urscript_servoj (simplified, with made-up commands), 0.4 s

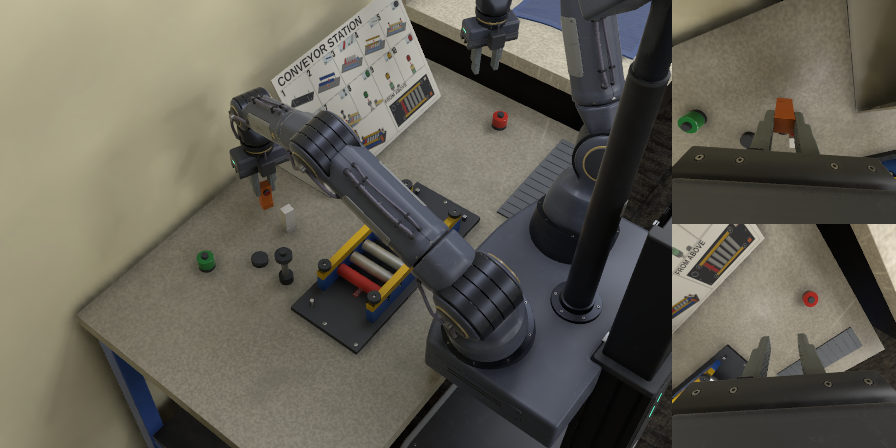R joints -18 27 -50 99 4 53 4, 430 -381 217, 0 0 -100, -55 -84 0, 34. L joints -9 70 -2 51 -21 64 -4, 643 106 98, 0 0 -100, -38 -93 0, 23. Torso joints 581. Base. Camera -293 905 1447, 43 -47 -77, -76 -65 -3
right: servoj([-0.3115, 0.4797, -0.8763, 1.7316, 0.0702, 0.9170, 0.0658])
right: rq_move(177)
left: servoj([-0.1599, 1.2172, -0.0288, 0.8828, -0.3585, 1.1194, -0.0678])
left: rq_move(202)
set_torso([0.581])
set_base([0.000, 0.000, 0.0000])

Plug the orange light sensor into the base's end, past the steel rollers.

right: servoj([-0.3132, 0.4784, -0.8772, 1.7301, 0.0691, 0.9197, 0.0669])
left: servoj([-0.2178, 1.0253, 0.0856, 1.1594, -0.4655, 1.0961, -0.3273])
left: rq_move(255)
set_torso([0.580])
